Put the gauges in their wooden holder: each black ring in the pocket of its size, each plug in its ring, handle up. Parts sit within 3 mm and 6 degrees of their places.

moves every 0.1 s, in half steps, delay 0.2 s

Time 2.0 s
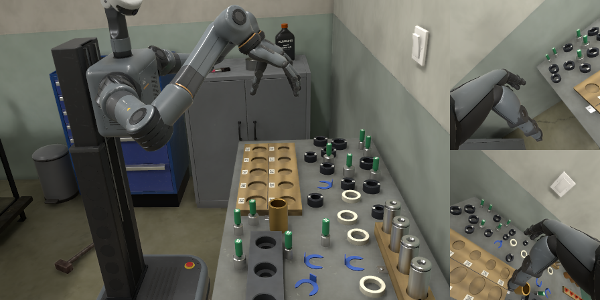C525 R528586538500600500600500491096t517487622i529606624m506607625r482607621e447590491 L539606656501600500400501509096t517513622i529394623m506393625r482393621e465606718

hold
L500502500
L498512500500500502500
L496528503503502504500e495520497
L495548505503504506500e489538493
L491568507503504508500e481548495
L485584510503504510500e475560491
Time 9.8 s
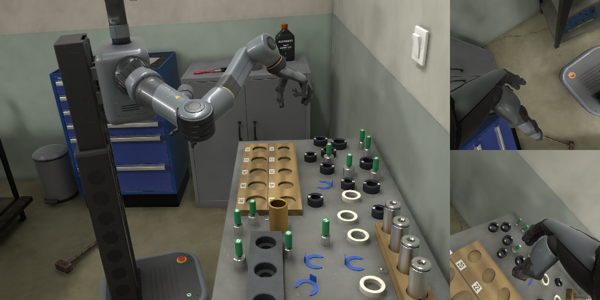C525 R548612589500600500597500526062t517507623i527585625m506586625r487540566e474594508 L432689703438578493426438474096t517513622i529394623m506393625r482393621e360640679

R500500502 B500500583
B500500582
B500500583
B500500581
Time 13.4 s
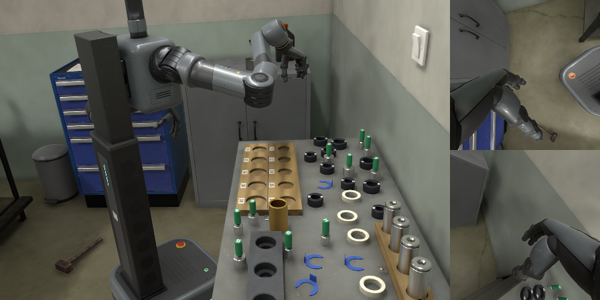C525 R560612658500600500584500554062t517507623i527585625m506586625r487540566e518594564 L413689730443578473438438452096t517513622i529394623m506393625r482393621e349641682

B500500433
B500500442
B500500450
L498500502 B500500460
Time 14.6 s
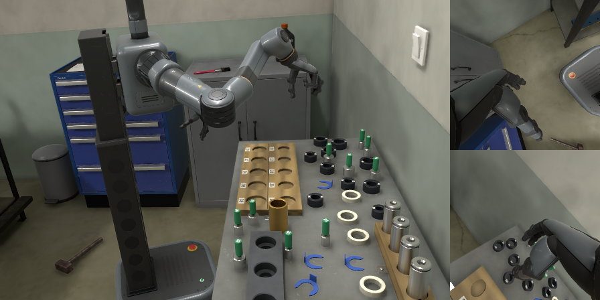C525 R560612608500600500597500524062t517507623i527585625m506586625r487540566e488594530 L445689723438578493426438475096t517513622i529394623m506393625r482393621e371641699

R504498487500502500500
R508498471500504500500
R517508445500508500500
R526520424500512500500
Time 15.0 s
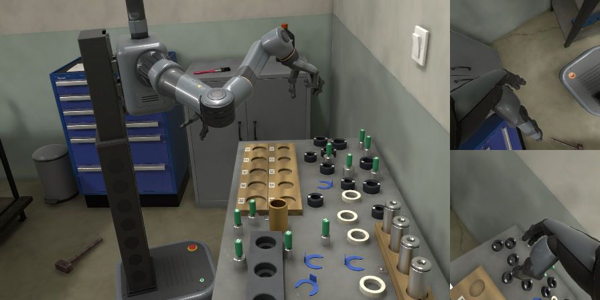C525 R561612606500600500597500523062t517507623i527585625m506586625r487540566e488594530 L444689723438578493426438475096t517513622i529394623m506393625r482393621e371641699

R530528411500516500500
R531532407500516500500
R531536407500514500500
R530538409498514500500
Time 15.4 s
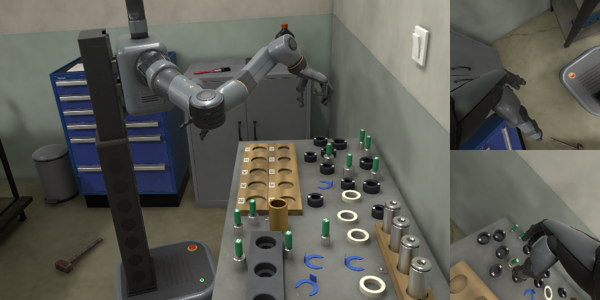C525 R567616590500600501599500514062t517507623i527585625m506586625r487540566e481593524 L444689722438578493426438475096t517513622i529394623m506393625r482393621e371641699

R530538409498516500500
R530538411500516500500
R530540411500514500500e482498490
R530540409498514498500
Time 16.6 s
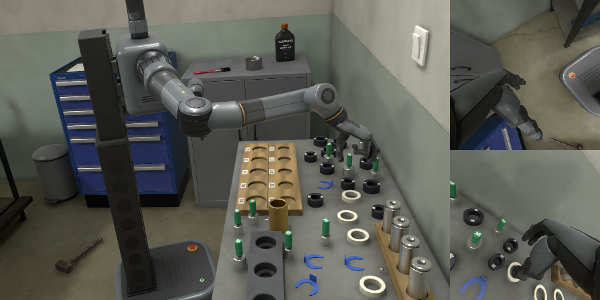C525 R587642530500600500598500481062t517507623i527585625m506586625r487540566e473596520 L444689722438578493426438475096t517513622i529394623m506393625r482393621e371641699

R529542417498514498500
R527542421500514498500
R523540434500510500500
R517532451498508500500
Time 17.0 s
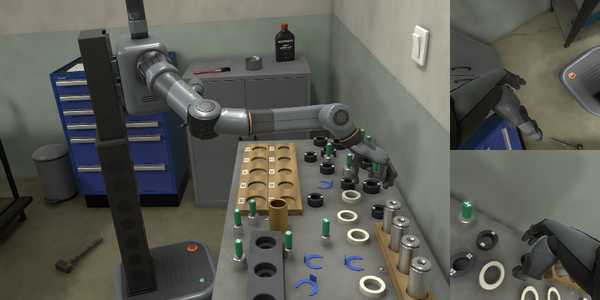C525 R593651511500600500595501470062t517507623i527585625m506586625r487540566e479600524 L444689722438578493426438475096t517513622i529394623m506393625r482393621e371641699

R512524468
R506516485498502498500
R503508494
hold
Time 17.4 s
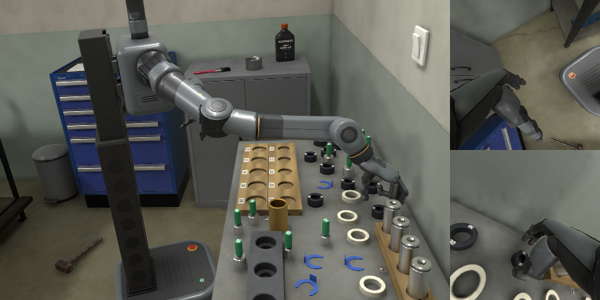C525 R596657501499600500594501466062t517507623i527585625m506586625r487540566e486602531 L445689722438578493426438475096t517513622i529394623m506393625r482393621e371641699

hold
hold
R496500499
R493500495
R491502493
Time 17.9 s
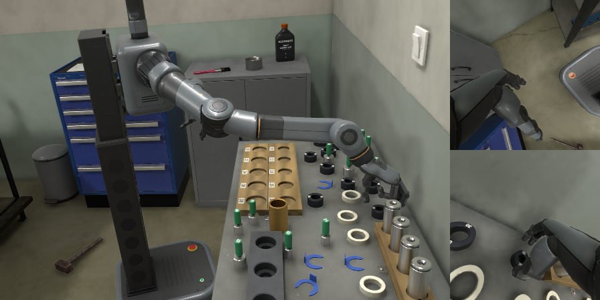C525 R597658501500600500594500466062t517507623i527585625m506586625r487540566e487602532 L444689722438578493426438475096t517513622i529394623m506393625r482393621e371641699

R491502493
R494506497
R498510500
R500518502
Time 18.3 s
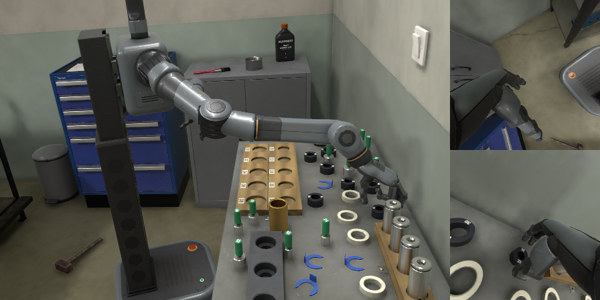C525 R595658499500600500594500465062t517507623i527585625m506586625r487540566e485603531 L444689722438578493426438475096t517513622i529394623m506393625r482393621e371641699

R500522502
R500518500
R500510498
R500504500
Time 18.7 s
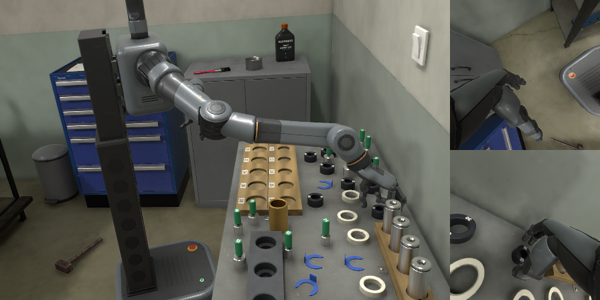C525 R595662500500600500594500466062t517507623i527585625m506586625r487540566e485604531 L445689722438578493426438475096t517513622i529394623m506393625r482393621e371641699

hold
hold
hold
R500502500t500506500i500496500m500495500
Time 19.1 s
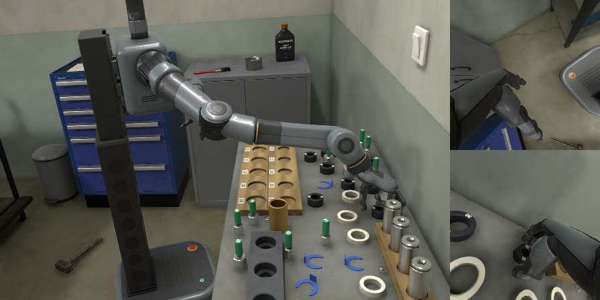C525 R595663499500600500594500466062t517507623i527585625m506586625r487540566e486604532 L444689722438578493426438475096t517513622i529394623m506393625r482393621e371641699

hold
Rt500506500i500496500m500495500
R500498500t500505500i500495500m500495500
Rt500504500i500495500m500495500
R500498500t500504500i500495500m500495500
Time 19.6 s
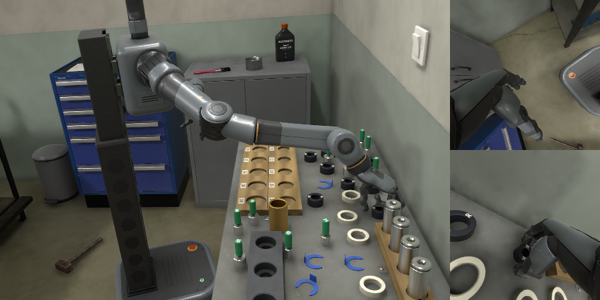C525 R595664499500600500594500466053t517513623i527582625m506581625r487540566e486604532 L444689722438578493426438475096t517513622i529394623m506393625r482393621e371641699

Rt500504500i500495500m500495500
Ri499494500m500495500
Rt500503500i499494500m500495500
Rt500503500i499494500m500495500
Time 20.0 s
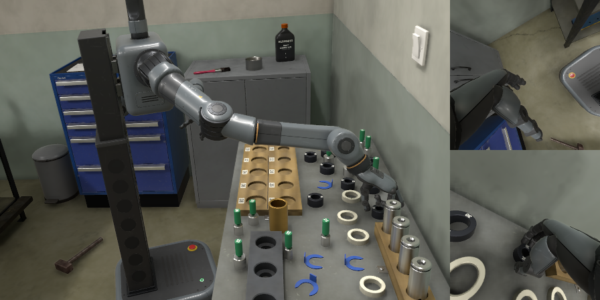C525 R595664499500600500594500466042t517517623i526576625m506575625r487540566e486604532 L444689722438578493426438475096t517513622i529394623m506393625r482393621e371641699

Rt500499500i499494500m500500499
Rt500507499i500496499m500497499r500500499
Rt501516497i500494498m500494498r500500497
Rm500493498
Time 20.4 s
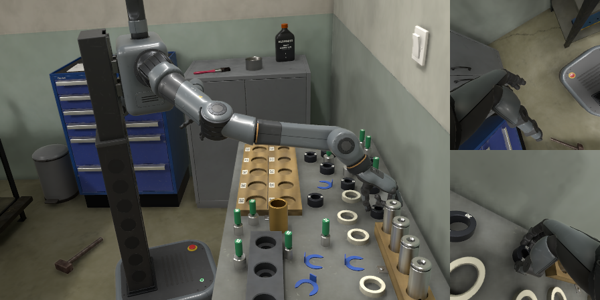C525 R595663499500600500594500466036t517518624i526570625m506571625r487540566e486604532 L444689722438578493426438475096t517513622i529394623m506393625r482393621e371641699

Rr500500497
R500496500i499492498m500492498r500500497
R499484504r500500497
R495472511500498500500t501515497r500500497
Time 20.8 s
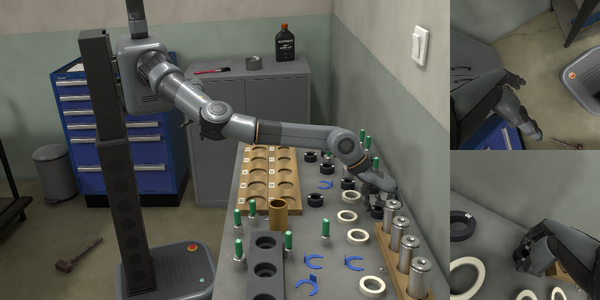C525 R595664499500600500594500465034t517520623i526570625m506571624r487540563e486604532 L444689722438578493426438475096t517513622i529394623m506393625r482393621e371641699

R482464533500488500500e463482463
R468462559500476500500t502516497r500501497
R457468581502468500500t502518496i499491498m500491497
R454476591502466500500t502520496i499490498m500490497
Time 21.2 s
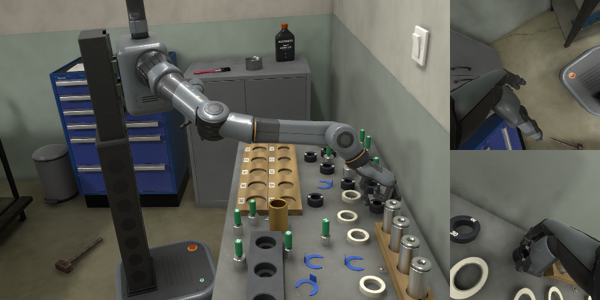C525 R594659503500600500595500469034t517520623i526570624m506571624r487540560e482603528 L445689722438578493426438475096t517513622i529394623m506393625r482393621e371641699

R453484595502464502500t502521496r500501499
R453488597502462502500r500501499
R453490595500462500500t502521495r500501499
R453492597500464500500
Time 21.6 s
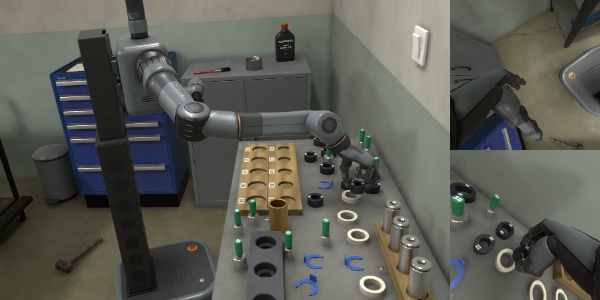C525 R584654521500600500600500493033t517520623i526569625m506571624r487542558e469598519 L444689722438578493426438475096t517513622i529394623m506393625r482393621e371641699

R453492595502464502500
R453494597502462502500e484482490
R453494595502462500500e489482491
R453494595502464500500
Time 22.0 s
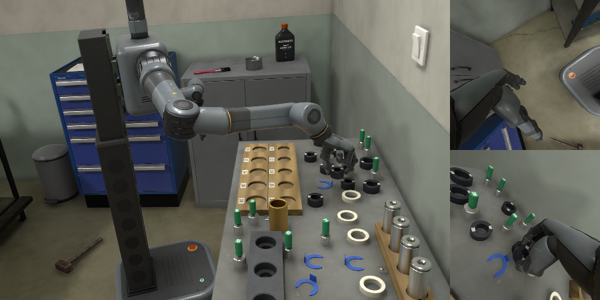C525 R574652542500600499598500521033t517521623i526570625m506571625r486542557e463595515 L444689722438578493426438475096t517513622i529394623m506393625r482393621e371641699

R453492595502464502500
R453492597500462502500
R455494595500462500500
R453494595502462500500
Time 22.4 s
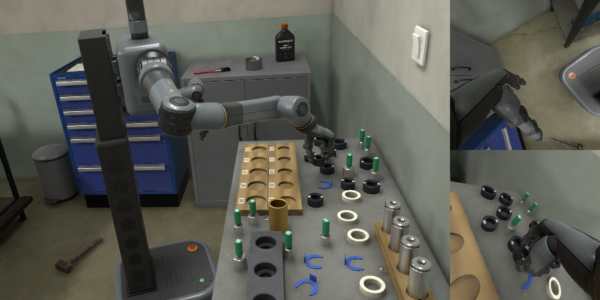C525 R563651563500600500588500547033t517521623i526570625m506571625r486542557e461592514 L444689722438578493426438475096t517513622i529394623m506393625r482393621e371641699

R453494595502464500500
R453496595502464500500
R456498591500464502500
R458502589500466502500
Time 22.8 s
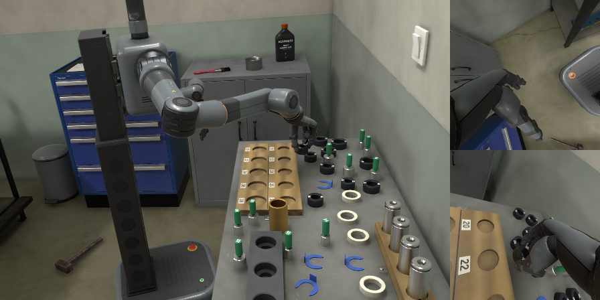C525 R553650584501600500572500569033t517521623i526570625m506571625r486542557e463594515 L445689722438578493426438475096t517513622i529394623m506393625r482393621e371641699

R464504574502472500500
R470508559502478500500
R481508537500486500500
R489508522500492500500
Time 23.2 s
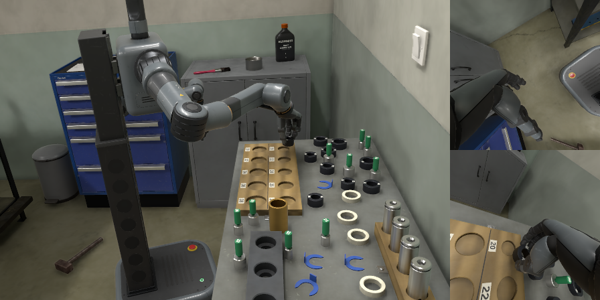C525 R544651602500600500553500585033t517521623i526570625m506571625r486542557e468599518 L445689723438578493426438475096t517513622i529394623m506393625r482393621e371641699

hold
R498500502
hold
hold
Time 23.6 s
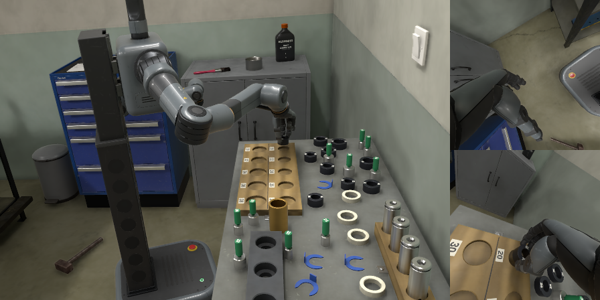C525 R541653608500600500546500589033t517521623i526570625m506571625r486542557e470602520 L445689722438578493426438475096t517513622i529394623m506393625r482393621e371641699

R500512502500500498500
R502522502499500496500m500489496
R500524502
R500520502
R500516500
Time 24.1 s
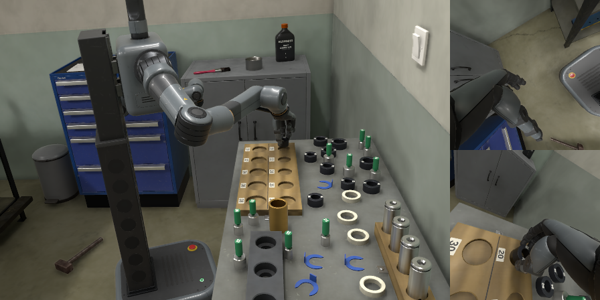C525 R541656608502600499546500589033t517521623i526570625m506571625r486542557e470603520 L444689722438578493426438475096t517513622i529394623m506393625r482393621e371641699

R498512500
R498510500
R500508500
hold
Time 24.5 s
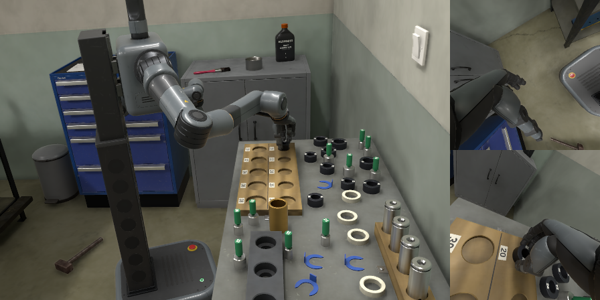C525 R541660608502600499546500589033t517521623i526570625m506571624r486542557e470605521 L445689722438578493426438475096t517513622i529394623m506393625r482393621e371641699

hold
Rt502516496i499492498m500492497
R500498500t501505499i500497499m500497499
Rt500499500i500501500m500501500
R500496500t500499500i500501500
R500484500t500499500i500502500m500502500
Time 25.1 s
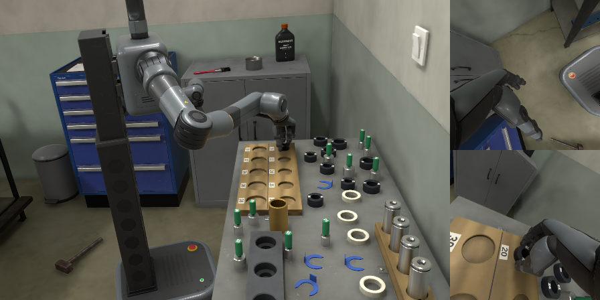C525 R541660608502600500547499589034t517520623i526570625m506571624r486542557e469605521 L444689722438578493426438475096t517513622i529394623m506393625r482393621e371641699

R502470498t500499500i500503500m500502500
R511462480500504500500t500495500i501507500m500506500r500499502
R524458458500508500500t500490500i501512500m500511500r500499505
R538460438500514500500t500489500i501513500m500512500r500499505
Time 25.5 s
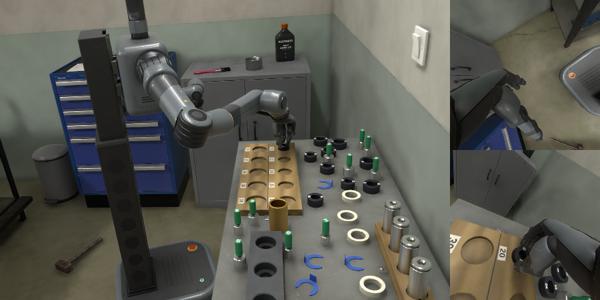C525 R542657608502600500546499589038t517518624i526572625m506573625r486542557e470604521 L444689722438578493426438475096t517513622i529394623m506393625r482393621e371641699

R548464425500518502500r500499506
R551470418500518502500r500499505
R553476416500518500500t500499500r500499504
R553480414498520500500m500501500
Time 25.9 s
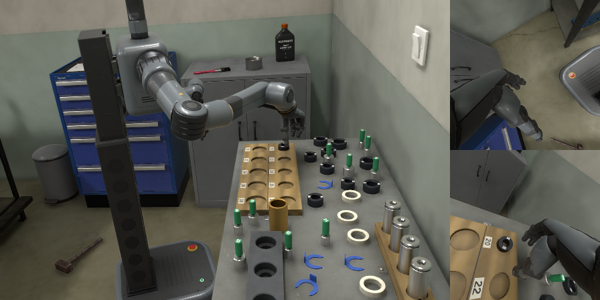C525 R549649596502600500555499584062t517507624i527586625m506585625r487541562e468596517 L444689722438578493426438475096t517513622i529394623m506393625r482393621e371641699

R551482414498520500500r500500501
R553482414500518500500
R553484414500518500500
R553488416500520500500
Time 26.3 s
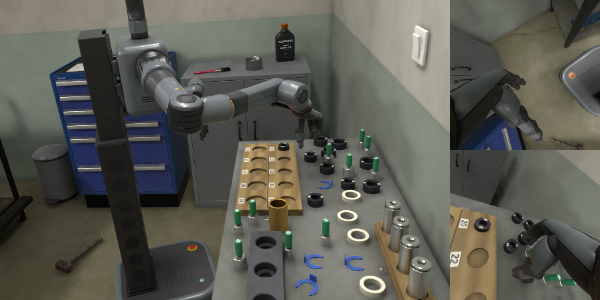C525 R561644577502600500566499575064t517506624i527587625m506587625r487540566e467591516 L444689722438578493426438475096t517513622i529394623m506393625r482393621e371641699

R553496416500520500500
R553508416500518500500
R549524418500518500500
R544542427498516500500
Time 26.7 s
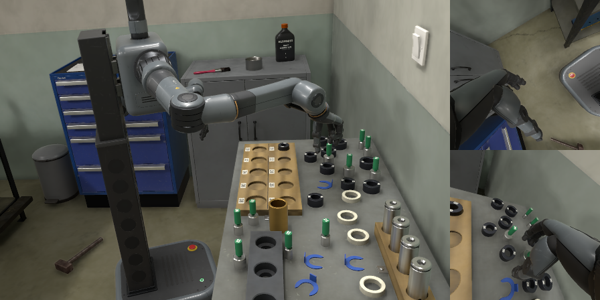C525 R572641559501600500576499565064t517506624i527587625m506587625r487540566e469592517 L444689722438578493426438475096t517513622i529394623m506393625r482393621e371641699

R538552438498514500500
R526556458498510500500
R513550478498506498500
R505538491
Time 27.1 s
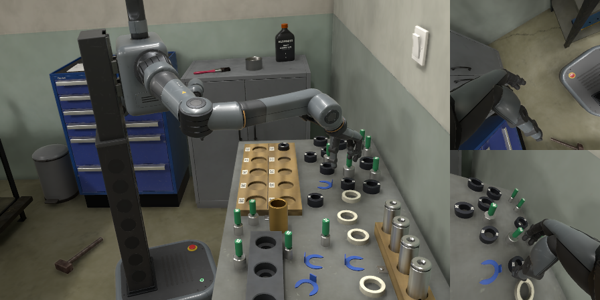C525 R582649543500600501583499555064t517506624i527587625m506587625r487540566e474597521 L444689722438578493426438475096t517513622i529394623m506393625r482393621e371641699

R501524496
R500510500500500500500
Re502494500
R500500500
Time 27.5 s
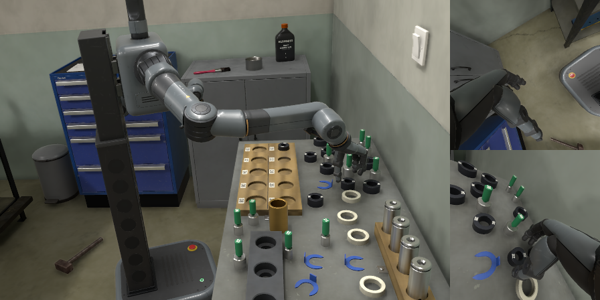C525 R584658539501600500585499553064t517506624i527587625m506587625r487540566e476601523 L444689722438578493426438475096t517513622i529394623m506393625r482393621e371641699

hold
R500502500t500503500i500498500m500497500
R498510500t500505500i500495500m500495500
R498518500t500505500m500495500
